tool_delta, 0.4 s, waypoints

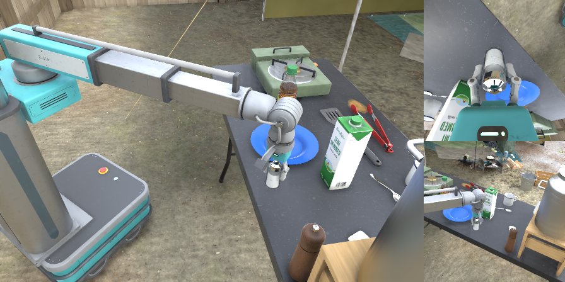R 176 627 613, 0 100 0, -81 0 58, 37. Camera 719, 0 64 77, 100 0 0

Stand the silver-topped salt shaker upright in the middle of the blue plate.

R489505500500500500490
